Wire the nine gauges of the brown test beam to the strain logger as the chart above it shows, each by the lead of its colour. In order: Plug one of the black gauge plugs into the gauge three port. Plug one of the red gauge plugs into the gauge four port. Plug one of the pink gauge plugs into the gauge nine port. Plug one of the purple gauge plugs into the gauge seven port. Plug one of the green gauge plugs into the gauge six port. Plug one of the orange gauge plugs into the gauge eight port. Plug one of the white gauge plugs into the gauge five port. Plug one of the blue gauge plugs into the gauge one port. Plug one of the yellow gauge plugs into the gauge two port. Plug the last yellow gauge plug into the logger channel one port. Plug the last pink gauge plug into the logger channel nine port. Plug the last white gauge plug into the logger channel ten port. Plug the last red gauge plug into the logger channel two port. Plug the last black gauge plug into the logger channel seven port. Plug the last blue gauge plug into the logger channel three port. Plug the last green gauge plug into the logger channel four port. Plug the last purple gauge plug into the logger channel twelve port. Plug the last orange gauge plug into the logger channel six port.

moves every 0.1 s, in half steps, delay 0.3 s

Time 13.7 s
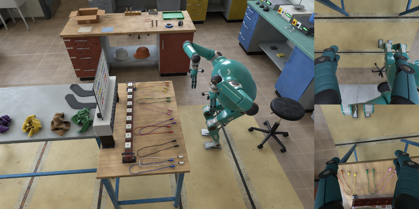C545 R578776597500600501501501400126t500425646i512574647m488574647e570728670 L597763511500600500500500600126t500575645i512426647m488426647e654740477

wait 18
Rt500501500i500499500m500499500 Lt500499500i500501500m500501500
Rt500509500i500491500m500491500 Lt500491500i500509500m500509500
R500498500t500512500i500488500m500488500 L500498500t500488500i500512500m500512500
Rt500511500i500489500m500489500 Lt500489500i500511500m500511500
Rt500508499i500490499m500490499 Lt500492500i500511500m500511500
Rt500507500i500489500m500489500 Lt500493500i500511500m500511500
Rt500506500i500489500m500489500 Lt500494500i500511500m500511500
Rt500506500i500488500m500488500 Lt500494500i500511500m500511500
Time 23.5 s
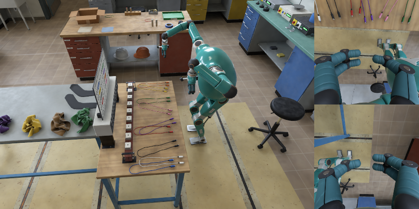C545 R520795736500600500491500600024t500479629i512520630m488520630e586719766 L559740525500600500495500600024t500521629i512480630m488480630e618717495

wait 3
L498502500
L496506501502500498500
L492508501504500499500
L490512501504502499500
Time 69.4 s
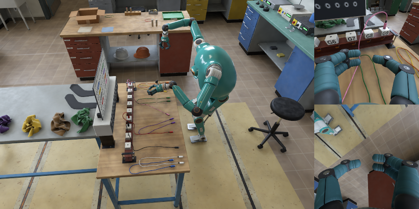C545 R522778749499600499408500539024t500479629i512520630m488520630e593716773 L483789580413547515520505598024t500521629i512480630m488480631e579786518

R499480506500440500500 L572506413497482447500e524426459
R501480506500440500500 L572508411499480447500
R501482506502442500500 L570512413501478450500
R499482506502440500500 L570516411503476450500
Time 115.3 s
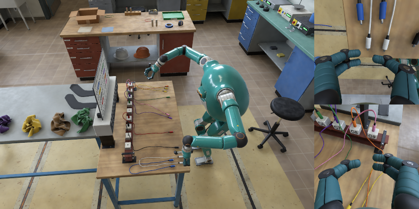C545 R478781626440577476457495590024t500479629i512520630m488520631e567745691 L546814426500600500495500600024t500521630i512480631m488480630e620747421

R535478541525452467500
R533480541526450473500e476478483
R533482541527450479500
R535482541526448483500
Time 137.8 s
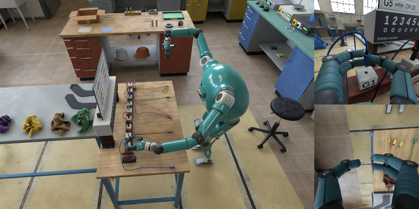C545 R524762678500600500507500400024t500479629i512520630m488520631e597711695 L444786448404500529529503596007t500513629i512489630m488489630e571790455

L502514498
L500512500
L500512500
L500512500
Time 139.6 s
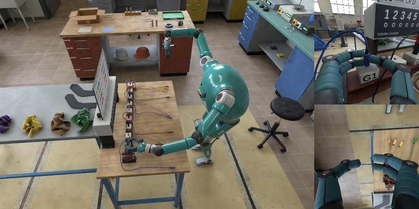C545 R524762679500600500507500400024t500479629i512520630m488520631e597711695 L445791447404499529528505596007t500513629i512488630m488489630e570792458

L500526500498500498500
L500528500496500497500
L500530500494500499500
L500532498
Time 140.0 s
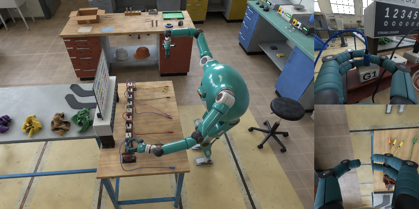C545 R524762679500600500507500400024t500479629i512520630m488520631e597711695 L445792447404499528528505596007t500513629i512488630m488489630e570792458

L500534498
hold
L500536498
hold
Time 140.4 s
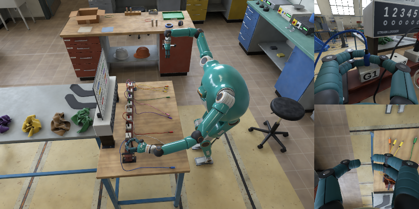C545 R525762679500600500507500400024t500479629i512520630m488520631e597711695 L445792447404499529528508596007t500513629i512488630m488489630e570792459

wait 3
L498504502t500490494i500509496m500508496
L499504504t500500501i500501500m500501500
Lt500502500i500499500m500499500
L501504504t500503500i500498500m500498500
L499504504t500503499i500497499m500497499
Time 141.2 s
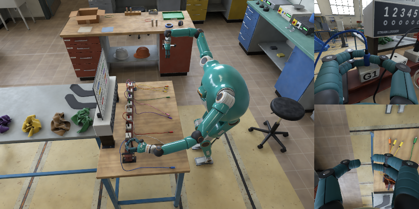C545 R524762679500600500507500400024t500479629i512520630m488520631e597711694 L445792447404500528528508596007t500513629i512488630m488489630e571793458

Lt500506500i500494500m500493500
Li500494500m500492500
Li500494500m500492500
Li500498500m500494500
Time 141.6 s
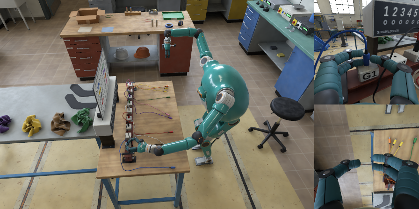C545 R524761678500600500507500400024t500479629i512520630m488520631e597711695 L445792448404500528528508596014t500516629i512485630m488486630e571793458

L504502497
L527500494m500497501
L554496491500500498500m500499501
L576492502497498490500m500500501
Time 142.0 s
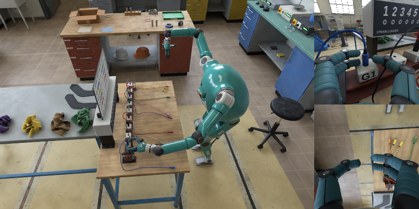C545 R524762679500600500507500400024t500479629i512520630m488520631e597711695 L445792448404500529529508596025t500521629i512479630m488478630e571793458

L588486520493500479500m500502500
L578488535492502473500m500503500e590428397
L555492540494502471500m500503500e553414420
L541496542494502469500e526438453
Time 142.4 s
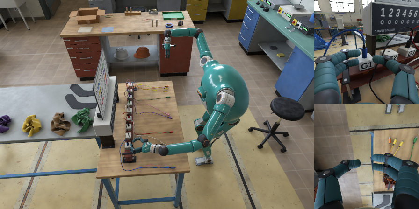C545 R524762678500600500507500400024t500479629i512520630m488520631e597711694 L458791448404507527528508596026t500521629i512479630m488477631e590793444

L539496543494502467500e511460475
L543492558489500458500
L548486579487500448500
L548490593486498442500
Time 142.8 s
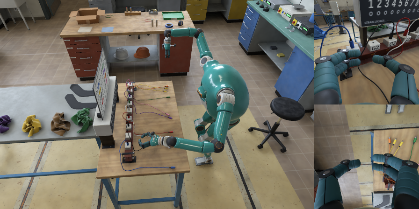C545 R524762678500600500507500400024t500479629i512520630m488520631e597711695 L469790456408527528531508595024t500521629i512479630m488479631e597781433

L543490599486498442500
L543492605486498442500
L542494609484500441500
L544494609484500441500e382458567
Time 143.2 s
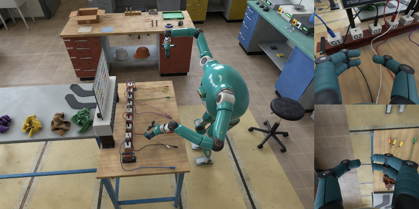C545 R524762678500600500507500400024t500479629i512520630m488520631e597711695 L481789475427565521532505595024t500521629i512479630m488480631e586769432

L544496609485498446500e391462578
L544500609487496450500e399468589
L544502611488496452500e414452587
L544504609489498458500e429434579
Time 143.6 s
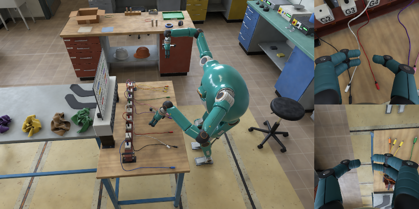C545 R524762678500600500507500400024t500479629i512520630m488520631e597711695 L492788498461591511532502595024t500521629i512479630m488480631e562761446

L544504607490496466500e442430575
L546508607495496479500e456454571
L548508607499496492500e467486568
L550512608500496498500e473506569
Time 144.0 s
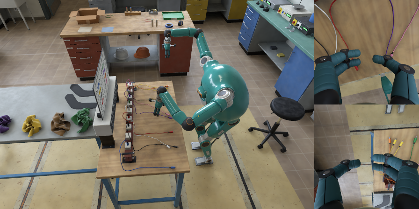C545 R524762678500600500507500400024t500479629i512520630m488520631e597711695 L502789522493600502529500596024t500521629i512479630m488480631e545748464

L549516605502496498500
L547514605502496500500
L547518603502494500500
L544522595502494500500
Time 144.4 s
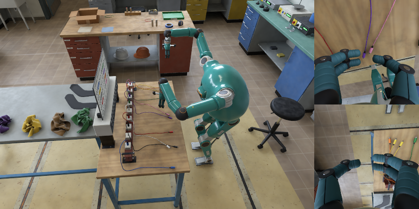C545 R524762678500600500507500400024t500479629i512520630m488520631e597711695 L513792546500600499526501597024t500521629i512479630m488480631e539748480

L538526582500496500500
L528528560500498500500
L517530539502498500500
L508520519
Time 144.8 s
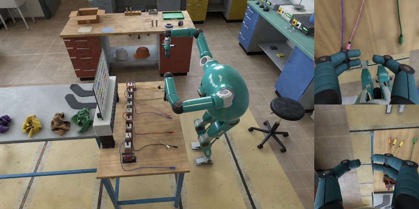C545 R524762679500600500507500400024t500479629i512520630m488520631e597711695 L523796568500600500522500598024t500521629i512479630m488480631e536751498

hold
hold
L500500500500500500500
hold
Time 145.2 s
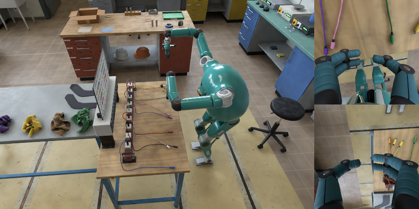C545 R524762678500600500507500400024t500479629i512520630m488520631e597711695 L526801575500600500521500598024t500521629i512479630m488480631e536754502

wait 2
B500497500
B500492500
B500485500
B500479499
B500475499
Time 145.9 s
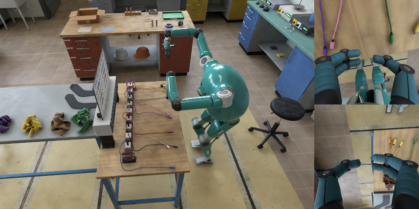C545 R524761679500600500507500400024t500479629i512520630m488520631e597711696 L526801576500600500521500598024t500521629i512479630m488480631e536754504

B500472500
B500469500
B500467499
B500465499
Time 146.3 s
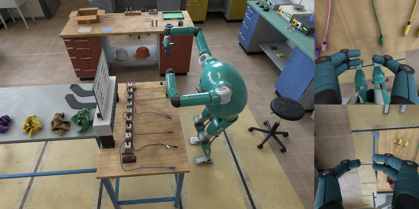C545 R524762689500600500507500400024t500479629i512520630m488520631e596711703 L525801586500600500521500598024t500521629i512479630m488480631e535754511

B500466499
B500467500
B500469500
L500500498 B500473500
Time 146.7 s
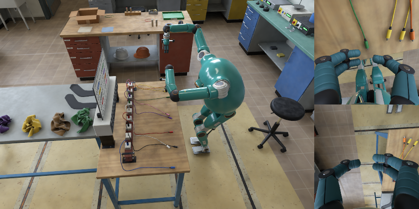C545 R523762706500600500506500400024t500479629i512520630m488520631e595711722 L524801603500600500521500598024t500521629i512479630m488480631e534754530

B500477499
B500482499
B500488500
B500493500
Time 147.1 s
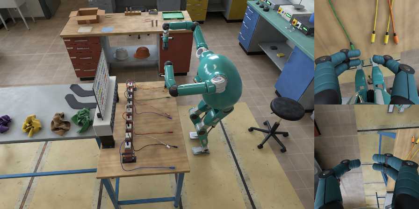C545 R522762719500600499506499400024t500479629i512520630m488520631e595711734 L524801616500600500521500598024t500521629i512479630m488480631e533754543

hold
hold
hold
hold
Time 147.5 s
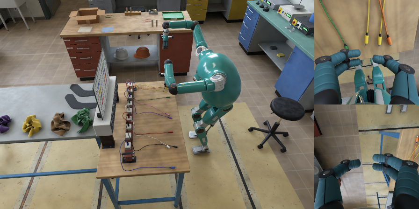C545 R522762723500600499506499400024t500479629i512520630m488520631e594711738 L523801619500600500521500598024t500521629i512479630m488480631e533754546

hold
L492514499
L484532498500502500500
L480546499
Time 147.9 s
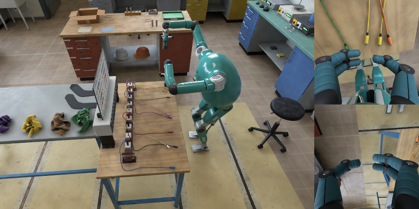C545 R522762722500600500506500400024t500479629i512520630m488520631e594711738 L523801619500600500521500598024t500521629i512479630m488480631e533754546

L478554499500504500500
L484560500
L492562499500504500500
L496550499
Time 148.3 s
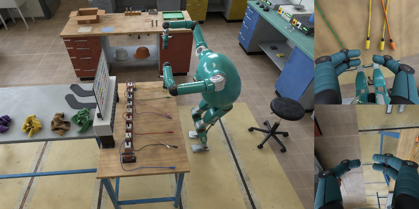C545 R522762722500600500506500400024t500479629i512520630m488520631e594711738 L519810619500600500523500597024t500521629i512479630m488480631e534758546

L498538500502502502500
L500526500
L500518500
L501514496
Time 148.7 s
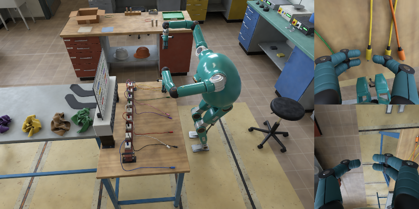C545 R522762722500600500506500400024t500479629i512520630m488520631e594711738 L518822619500600500525500597024t500521629i512479630m488480631e535764546

L499510494
L499508496500502500500
L500506498
L500504500
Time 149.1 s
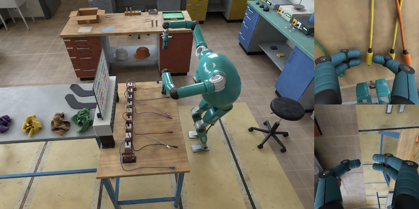C545 R522762722500600500506500400024t500479629i512520630m488520631e594711738 L518825618500600501525499597024t500521629i512479630m488480631e536766546

hold
hold
hold
hold
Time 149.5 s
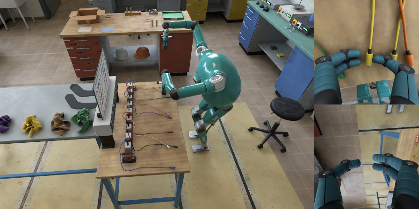C545 R522762722500600500506500400024t500479629i512520630m488520631e594711738 L518826618500600501526499597024t500521629i512480630m488480630e536766545

hold
Lt500497500i500504500m500504500
L498502500t500496500i500505500m500505500
hold
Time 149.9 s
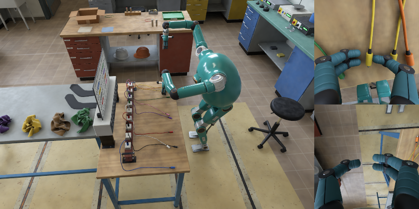C545 R522762722500600500506500400024t500479629i512520630m488520631e594711738 L518826618500600501526499597024t500521629i512480630m488480630e536766545

Lt500497500i500505500m500504500
Lt500497500i500505500m500504500
Lm500504500
Lt500497500i500505500m500504500
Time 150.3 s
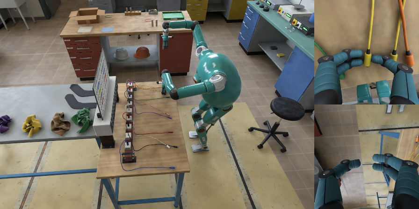C545 R522762722500600500506500400024t500479629i512520630m488520631e594711738 L517826618500600501526499597016t500517629i512484630m488485630e536766545

Lt500501500i500500501m500499500
Lt500494496i500505497m500505497
Lt500486491i500510494m500510494
Lt500481487i500515491m500515491
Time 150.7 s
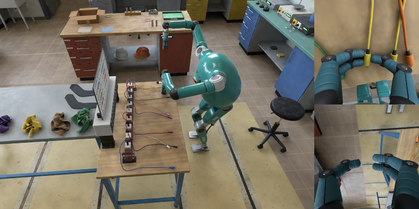C545 R522762722500600500506500400024t500479629i512520630m488520631e594711738 L517825618500600501526499597011t500516629i512488631m488488630e536766545

Lt500483489
Lt500483490i500516491m500516492
hold
hold
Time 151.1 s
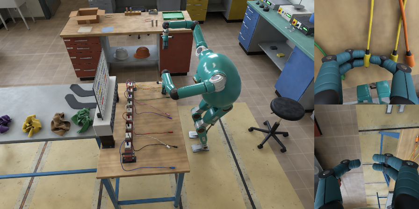C545 R522762722500600500506500400024t500479629i512520630m488520631e594711738 L517826618500600501526499597007t500513627i512489629m488488629e536766545

L499478494
L496454483e492470483
L488434452e492458457
L480426423e495458429
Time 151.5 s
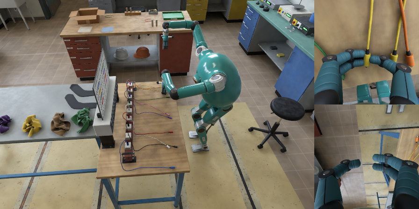C545 R522762722500600500506500400024t500479629i512520630m488520631e594711738 L518825618500600501526499597007t500513628i512489630m488489630e536766545

L475434402501500504500e504464408
L474444394503500510500e516468395
L474454390504500515500
L475460388504500517500
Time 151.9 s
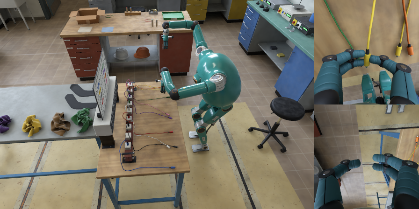C545 R522762722500600500506500400024t500479629i512520630m488520631e594711738 L513809602498600501526499597007t500513628i512489630m488489630e535757530

L473466387504500515500
L473468385504498515500
L473472381504498515500
L471474383504500515500e570470413
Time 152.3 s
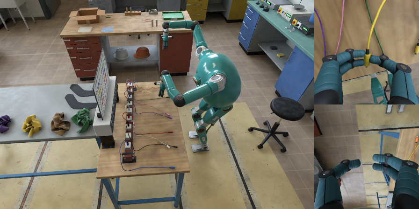C545 R522762722500600499506499400024t500479629i512520630m488520631e595711738 L507800577485599505526499597007t500513628i512489630m488489630e543752506

L471476383502500514500m500516490e575468419
L473478381502500516500e578472430
L473480383504500517500e581474436
L471480383504500517500e578472448
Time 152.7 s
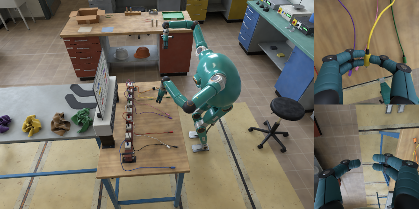C545 R522762722500600499506499400024t500479629i512520630m488520631e595711738 L501793551474596508526499597007t500513628i512489630m488489630e559745486

L471480383504500517500
L469480383506500519500
L469484383506498519500
L467484383505498521500
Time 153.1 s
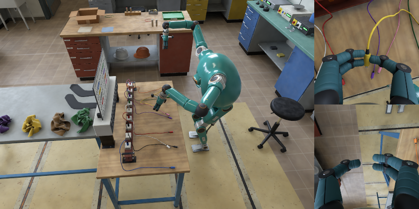C545 R522762722500600499506499400024t500479629i512520630m488520631e595711738 L494789525462592511526500597007t500513628i512489630m488489630e576739474

L467484385505498525500
L465484382506498527500
L463486386508498529500
L456490389507496535500e517502494
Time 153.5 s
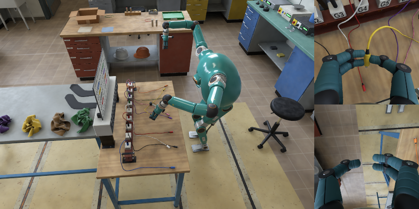C545 R522762722500600499506499400024t500479629i512520630m488520631e595711738 L487785499447584514525500597007t500513628i512489630m488489630e589735469

L447494396510496544500
L441500409511494552500
L439514443510492558500
L436522477512492560500t500484490i500516489m500516489
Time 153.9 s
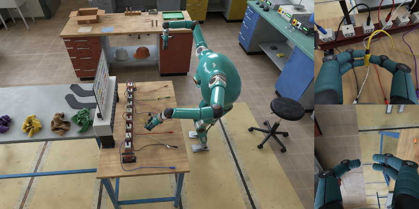C545 R522762722500600500506500400024t500479629i512520630m488520631e595711738 L476781475426565519524499597007t500513628i512489630m488489630e593737468

L440526496511492556500
L443522504509492552500
L436518508508490545500e446640575
L424516508505486537500e419602590
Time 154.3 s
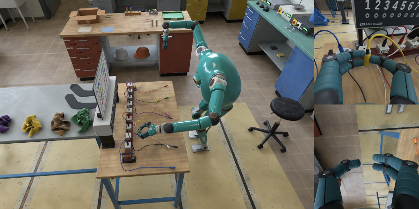C545 R522762722500600500506500400024t500479629i512520630m488520631e594711738 L462783467405527518519499598007t500513628i512489630m488489630e590762470

L423508514503488525500e414554581
L433506517501490510500
L456498510499492504500t500482488i500516491m500516491
L481496506
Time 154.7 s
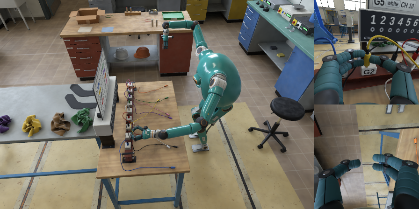C545 R522762722500600500506500400024t500479629i512520630m488520631e594711738 L447786467401500510510499599007t500513628i512489630m488489630e575784488

hold
hold
hold
hold
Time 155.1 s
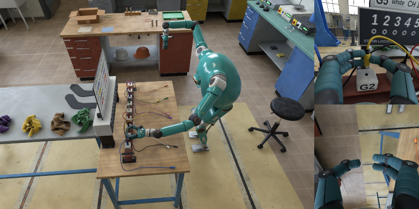C545 R522762722500600500506500400024t500479629i512520630m488520631e594711738 L441786468400498507507499600007t500513628i512489630m488489630e569784492

hold
L504502501500500498500
L508504501
L510506501500500498500
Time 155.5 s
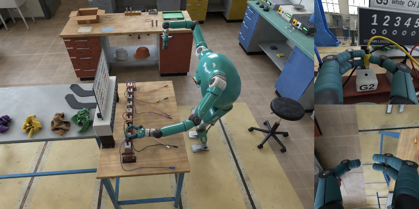C545 R522762722500600500506500400024t500479629i512520630m488520631e594711738 L441786468400498507507499600007t500513628i512489630m488489630e569784492

L508506501
L504510501
L500512500
L500514500
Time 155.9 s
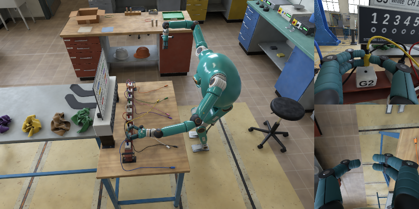C545 R522762722500600500506500400024t500479629i512520630m488520631e594711738 L443787468400500506506499600007t500513628i512489630m488489630e571785491

L500512500
L500514498
L500516498
hold
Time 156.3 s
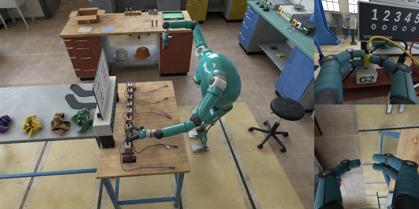C545 R522762722500600500506500400024t500479629i512520630m488520631e594711738 L443790468400499506506499600007t500513628i512489630m488489630e571786492

L500512500500500498500
hold
L500512498
hold
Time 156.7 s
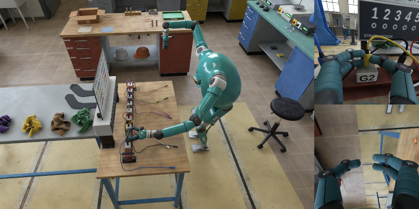C545 R522762723500600500506500400024t500479629i512520630m488520631e594711738 L443790468400499507507499600007t500513628i512489630m488489630e570786493

hold
hold
hold
hold
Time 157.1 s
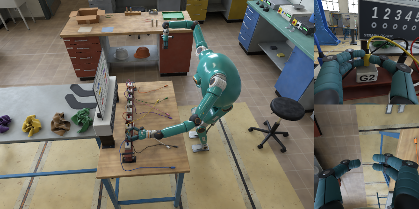C545 R522762723500600500506500400024t500479629i512520630m488520631e594711738 L443791468400499507507499600007t500513628i512489630m488489630e570786493

hold
hold
hold
hold
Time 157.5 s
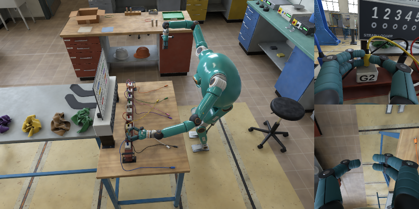C545 R522762723500600500506500400024t500479629i512520630m488520631e594711738 L443791468400499507507499600007t500513628i512489630m488489630e570786493

hold
hold
hold
hold
